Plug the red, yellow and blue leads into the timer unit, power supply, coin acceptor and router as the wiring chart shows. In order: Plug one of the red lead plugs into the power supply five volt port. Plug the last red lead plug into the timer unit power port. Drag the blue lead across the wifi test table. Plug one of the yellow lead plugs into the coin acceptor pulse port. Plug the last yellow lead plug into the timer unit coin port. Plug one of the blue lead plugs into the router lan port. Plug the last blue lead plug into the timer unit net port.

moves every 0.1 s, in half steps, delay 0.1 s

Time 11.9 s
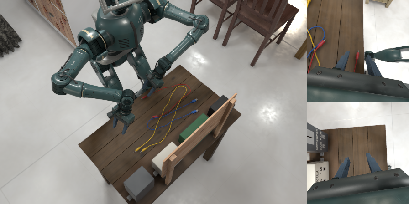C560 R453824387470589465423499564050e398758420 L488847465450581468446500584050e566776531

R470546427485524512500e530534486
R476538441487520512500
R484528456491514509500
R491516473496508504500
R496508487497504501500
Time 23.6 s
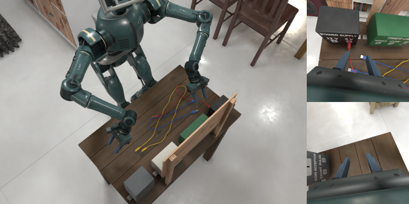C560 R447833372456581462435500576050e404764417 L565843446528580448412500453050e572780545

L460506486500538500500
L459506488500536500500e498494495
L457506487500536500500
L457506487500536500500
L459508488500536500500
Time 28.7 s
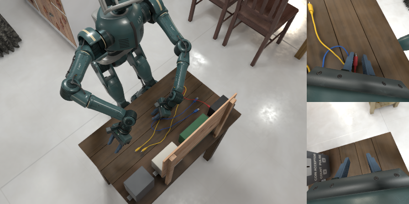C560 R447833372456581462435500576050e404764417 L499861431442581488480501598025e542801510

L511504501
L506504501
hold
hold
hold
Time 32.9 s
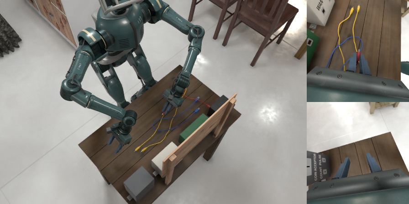C560 R447833372456581462435500576050e404764417 L516847431461581456426500567010e561787525

L528500498500464500500
L528500498500464500500
L530498499500462500500
L529500501500462500500
L529500501500462500500
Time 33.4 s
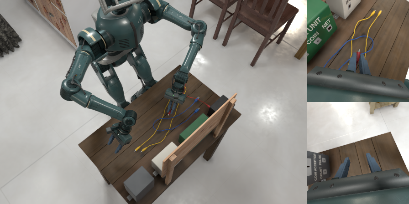C560 R447833372456581462435500576050e404764417 L524847430478581445407500538010e563780527

L529500501500464500500
L529500501500464500500
L528500498500462500500e497490496
L528498498499462502500e497492496
L529500501499462502500e496500494
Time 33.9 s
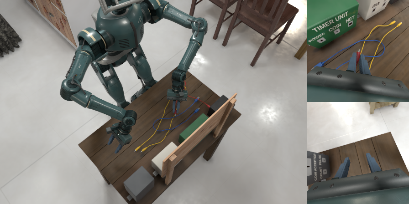C560 R447833372456581462435500576050e404764417 L532847430498581441400501504010e563777527

L530502504500462500500e496504494
L528500503500464500500e494504490
L529500501500464500500e495502493
L529498501500462500500e491504487
L527498500500462500500e489502486
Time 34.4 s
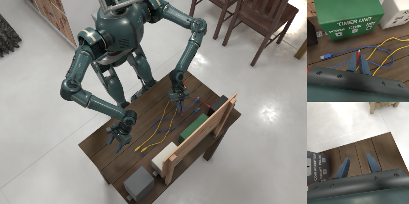C560 R447833372456581462435500576050e405764417 L540847431519581444405500469010e561778525

L528500503500464500500e490502484
L529502501500464500500e489500486
L529502501500464500500
L530508497500466500500
L530520488500478500500
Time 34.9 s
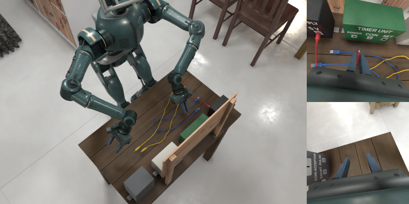C560 R447833372456581462435500576050e404764417 L548847431537581454421500438010e558779520

L530530480500488500500
L523526480500494500500
L514516485
L507508490
L505502494
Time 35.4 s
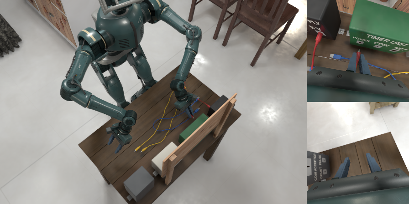C560 R447833372456581462435500576050e404764417 L554853427541581457427500431010e555784517

L504500497
hold
hold
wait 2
L507500495
L512498490
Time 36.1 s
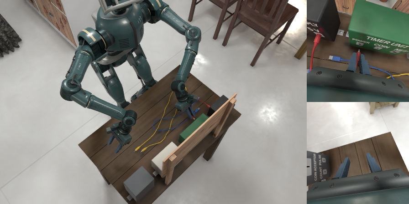C560 R447833372456581462435500576050e404764417 L555853426541581457427500431010e554784517

L512498490498500499500
L509500491
L509500491
L509500491
L511500492
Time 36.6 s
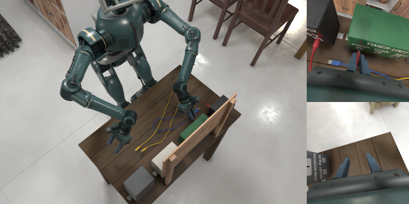C560 R447833372456581462435500576050e404764417 L558853423541580457427500431010e553785516

L512498490498500499500
L517496488497498496500
L522496487496498494500
L528494485
L530494484495498493500
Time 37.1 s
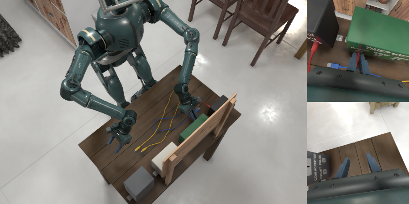C560 R447833372456581462435500576050e404764417 L559853422541580456427500431010e552785515

L532494485
L535492484
hold
hold
L530494486495498493500
L523496489496498496500
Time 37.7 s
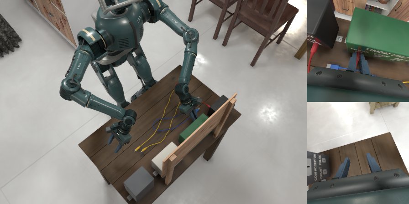C560 R447833372456581462435501576050e404764417 L559853422541580457427501431010e552786515

L514498494497500496500
L505498498498500499500
L502500501
L499500502
L499500502500500500500
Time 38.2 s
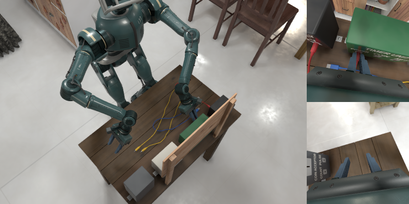C560 R447833372456581462435500576050e405764417 L559853422541580456427500431010e552785515

hold
hold
L499500502502500501522
hold
hold
hold
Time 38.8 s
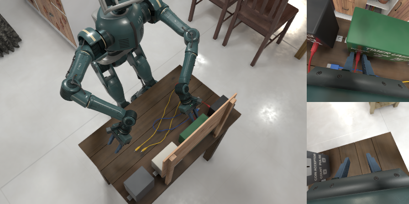C560 R447833372456581462435500576050e405764417 L559853422541580457427500432032e552785515

hold
hold
R506502505 L495490506
R515506514 L489478512
R531510527499498502500 L483460525
R545512539499496502500 L479448541500500500518
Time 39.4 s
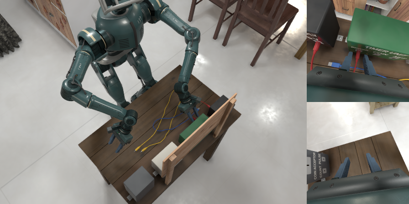C560 R449834374455581462435500576050e407764417 L558850424541580457427500432032e555782517

R558516549500496500500 L502452562e542454550
R566520556500496500500 L529466580
R571522558500494500500 L545480588
R572522561500494500500 L553488590
R570522560501494498500 L558488590
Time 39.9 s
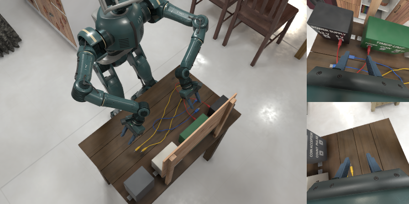C560 R467839389457581460432500573050e423766417 L562840443541580457427500432050e568773537

R569522559501494498500 L558490590e537486595
R569522559500496500500 L557490587e528482595
R570520560500496500500e573510519 L557490587e522490594
R570520560500494500500e574510522 L555490586e515492599
R569520559500494500500e572516525 L552488582502500501500
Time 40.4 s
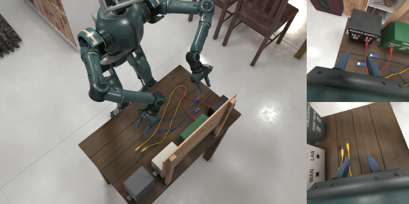C560 R486845405459581458428500570050e442769421 L578837468541580457427500432050e576770563

R564522555e569522528 L541492565
R560520550501496498500 L530494547
R546516541 L520498528
R533510528500496500500 L511498514
R520506514
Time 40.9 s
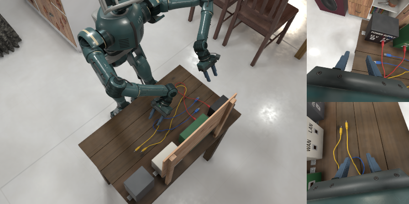C560 R501850419461581456426500567050e457774428 L587835482540581457427500432050e576770577

R510502507
L500500500
hold
R500500500
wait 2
R499502502504500497471
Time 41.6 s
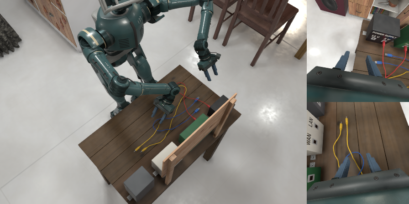C560 R503850420461581456425500566050e458775428 L587835482540581457427500432050e576770577

R497506501505500494500
R493510501510500489500
R491516504515500488500
R488518505519502485500
R488520505517502484500
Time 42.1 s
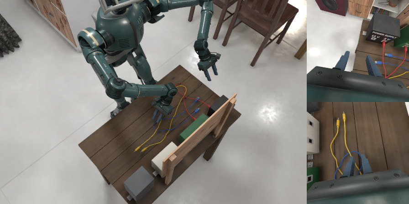C560 R502853421468588464425500567021e451775424 L587835482540581457427500432050e576770577

R492522503513500487500
R495526502508500493500
R497528501504500497500
R500526500
R500518500
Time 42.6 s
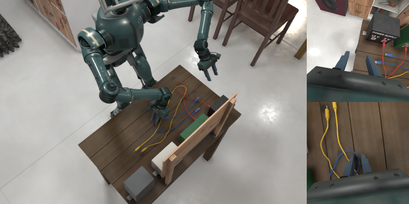C560 R500860422475593472426500567021e447779422 L587835482540581457427500432050e576770577

R500510500
hold
R500502500
R500500500501500498479
hold
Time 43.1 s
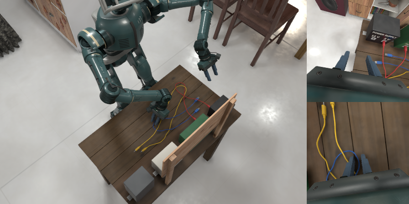C560 R500862422475593472426500567021e446780422 L587835482540581457427500432050e576770577

R500500500500500500500
hold
hold
hold
hold
R494494499
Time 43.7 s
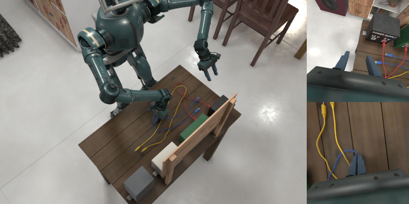C560 R500862422476593472426500567002e446780422 L587835482540581457427500432050e576770577

R484488496
R464488491
R446494486
R438498485
R436500485e445484485
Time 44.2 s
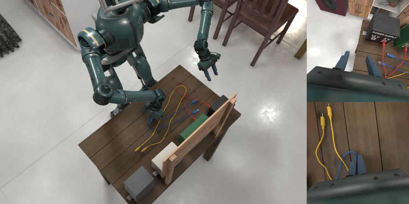C560 R489860419476593472426501567002e436777418 L587835482540581457427500432050e576770577

R436500485e445484488
R436498485e438492489
R436500485e439496492
R436500485
R436500485
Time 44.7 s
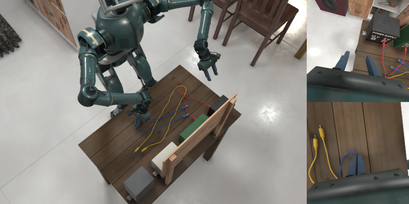C560 R471860415476593473426500567002e419775415 L587835482540581457427500432050e576770577

R437500484
R437500484
R436500485
R436500485e428508510
R437500484e426512514
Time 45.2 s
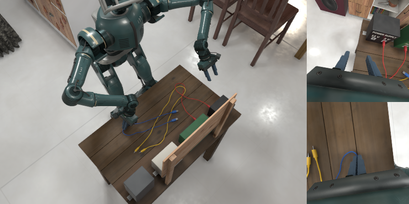C560 R454860411476593473426500567002e400775417 L587835482540581457427500432050e576770577

R437502479
R440500472
R446500466499500502500
R449500459
R455500452
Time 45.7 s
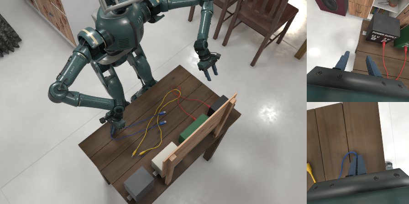C560 R438860403475593473426500567002e383777422 L587835482540581457427500432050e576770577

R457500452
R457500452
R455500451
R456500449
R455500451
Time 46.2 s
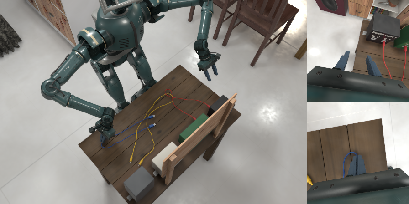C560 R426860389475593472426500567002e375778427 L587835482540581457427500432050e576770577

R457500452
R459500452
R462502456
R467506463
R480508478
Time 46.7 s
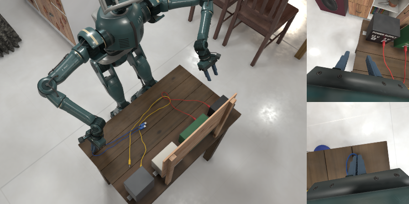C560 R415860377475593472426500567002e371778429 L587835482540581457427500432050e576770577

R491508491500500500522
hold
hold
hold
hold
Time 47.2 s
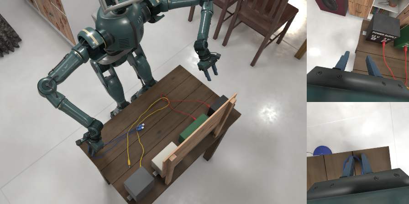C560 R414861376476593472426500567024e371779429 L587835482540581457427500432050e576770577

hold
R502500501500500500526
R502496501499500502500
R503490504496500504500
R506478505491500509500
R507470508487502512500
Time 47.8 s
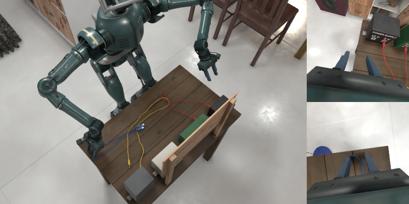C560 R415860376473592470426500567050e371778429 L587835482540581457427500432050e576770577

R511464510484502514500
R512462511483500516500
R509470509485500512500
R505480507489500508500e509490496 Le499500502
R503488504495500506500
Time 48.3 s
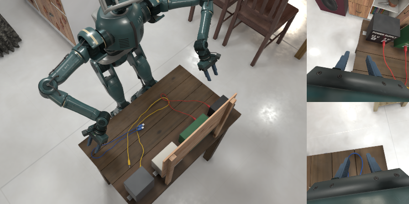C560 R417851379462583458426501567050e373777428 L587835482540581457427500432050e576770577

R502492501
hold
hold
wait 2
R508500497500496500500
R516500495500492500500
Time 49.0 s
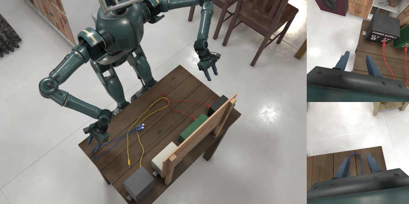C560 R418850379461581457426500567050e374776427 L587835482540581457427500432050e576770577

R530502488500484500500
R545502482500476500500
R558502478500470500500
R566502475500466500500
R570500473500464500500
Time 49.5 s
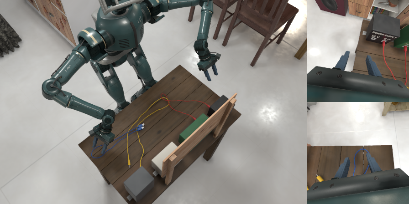C560 R429850375471581449413500550050e381776424 L587835482540581457427500432050e576770577

R570500473500464500500
R569502474498464499500
R569502474498464499500
R569502474500464500500e533494488
R567502473500464500500e535490489
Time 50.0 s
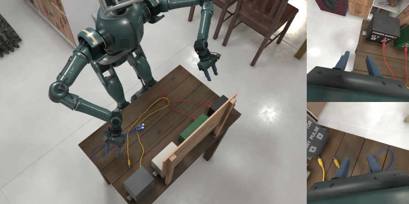C560 R448851367489581442402500518050e390775420 L587835482540581457427500432050e576770577

R566502475500466500500
R561500477500468500500
R549500482500474500500
R533502488501482498500
R520500492501488498500
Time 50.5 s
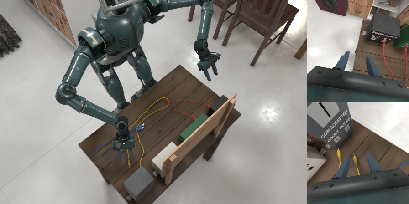C560 R464851362506581442401500489050e397774417 L587835482540581457427500432050e576770577

R511500496
hold
hold
hold
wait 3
R501510503500500500480
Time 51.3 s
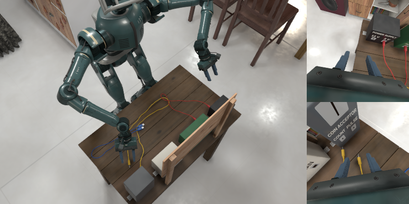C560 R466851361509581442401500486050e398774417 L587835482540581457427500432050e576770577

R500522504
R500530504
R500532504
R501530503
R499526502
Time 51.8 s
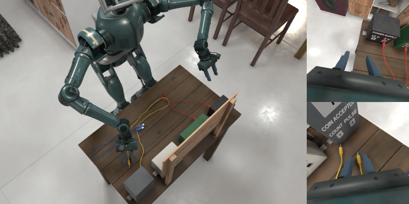C560 R466858362509581442401500486030e400778417 L587835482540581457427500432050e576770577

R500518500
R500512500
hold
R500502500
hold
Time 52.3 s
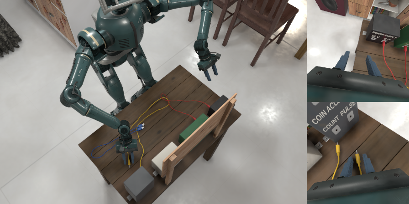C560 R466861362509581442401500486030e401779417 L587835482540581457427500432050e576770577

hold
R500502500500500500470
hold
hold
hold
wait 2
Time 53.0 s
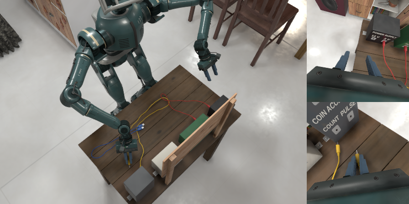C560 R466861362509581442401500486011e401779417 L587835482540581457427500432050e576770577

R500496500
R500486500
R499464497500498500500e489480504
R497442496500496500500e482472504
R493438487500488500500e471472508
R486454475500476500500e461484511
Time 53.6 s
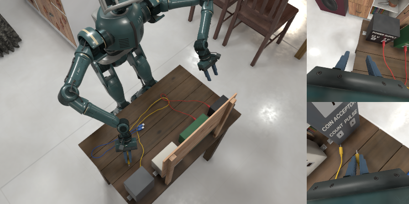C560 R466852361510581442401500483011e396774418 L587835482540581457427500432050e576770577

R481472466500468500500
R480488465500464500500
R480498465500462500500
R480500465500462500500e476512508
R480502465500464500500e484514505
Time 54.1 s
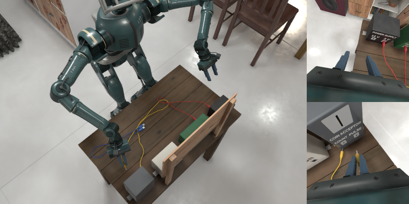C560 R461847352528581448412500453010e388774420 L587835482540581457427500432050e576770577

R482506464500464500500e495514502
R491512464500468500500
R507522463500478500500
R515526470497490501500
R517522479497496501500
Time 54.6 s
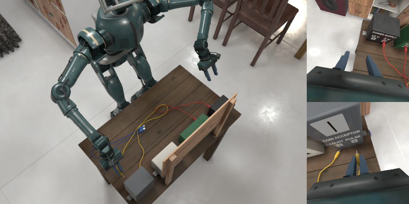C560 R459851342540581457427501432010e392779419 L587835482540581457427500432050e576770577

R513512488
R508504493
R504500496
hold
R501500498
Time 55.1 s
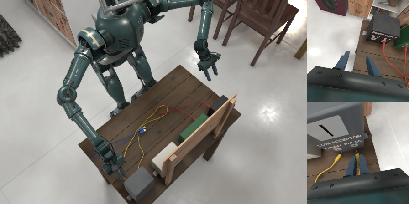C560 R462853339541581457427500431010e396781418 L587835482540581457427500432050e576770577

hold
R500500500
hold
hold
R505498498502500501500
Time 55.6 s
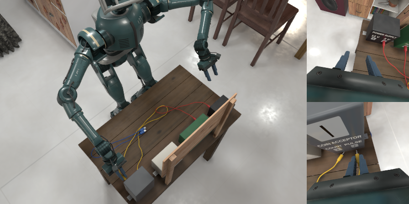C560 R462853339541581457427500431010e396781418 L587835482540581457427500432050e576770577

R512498495
R513500493
R511500492
R511500492
R509500491
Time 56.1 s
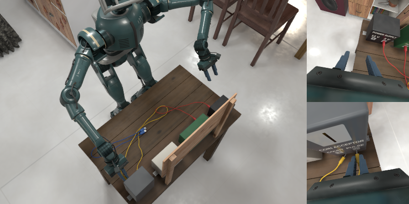C560 R465853337540581457427500431010e400781417 L587835482540581457427500432050e576770577

R511498488
R515498488499500497500
R518496487497500496500
R519492485496498496500
R524490483494498495500
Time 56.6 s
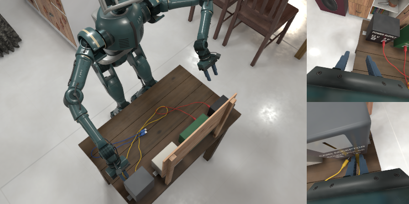C560 R467853335541581457427500431010e404783416 L587835482540581457427500432050e576770577

R524488483493500492500
R527486482
R530486480491500491500
hold
hold
R524488483493500492500
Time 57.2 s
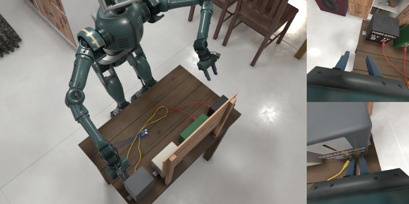C560 R467853335541581458427500431010e405784416 L587834482540581457427500432050e576770577

R520490488494500495500
R513492491496500496500
R509496496498500499500
R505498498
R504498500500500500500
